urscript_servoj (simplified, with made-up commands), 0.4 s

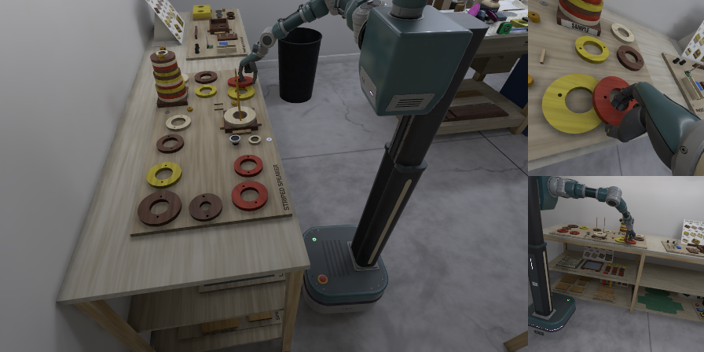R joints 73 90 -107 77 100 -24 14, 430 -607 907, 0 16 -99, 88 -46 -8, 36, tips 15 20 124, 24 71 125, 7 70 125, -10 40 66, -21 39 59. Torso joints 789. Base. Camera 424 720 1584, -3 -70 -71, -100 6 -1
servoj([1.2795, 1.5766, -1.8706, 1.3409, 1.7369, -0.4116, 0.2407])
rq_move(161)
set_thumb([0.015, 0.020, 0.124])
set_index([0.024, 0.071, 0.125])
set_middle([0.007, 0.070, 0.125])
set_ring([-0.010, 0.040, 0.066])
set_little([-0.021, 0.039, 0.059])
set_torso([0.789])
set_base([0.000, 0.000, 0.0000])

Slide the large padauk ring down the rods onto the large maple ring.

servoj([1.2797, 1.5773, -1.8702, 1.3420, 1.7336, -0.4107, 0.2439])
rq_move(208)
set_thumb([0.015, 0.032, 0.123])
set_index([0.023, 0.064, 0.124])
set_middle([0.007, 0.064, 0.124])
set_ring([-0.010, 0.040, 0.062])
set_little([-0.021, 0.040, 0.056])
set_base([0.000, 0.000, -0.0001])
